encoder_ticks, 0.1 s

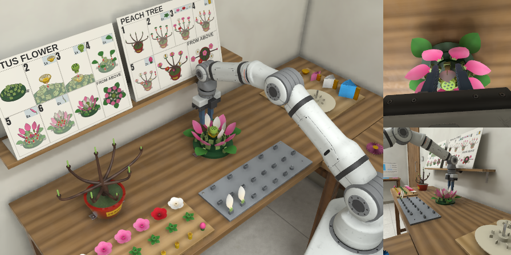R joints 20 57 57 0 67 -1, 725 -239 96, -2 1 -100, -31 -95 0, 31. Torso joints 453. Camera 59 990 1188, 40 -67 -63, -86 -52 1
2273,2701,2694,2049,2809,2032,31,453

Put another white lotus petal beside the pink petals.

2270,2699,2704,2041,2792,2038,28,453
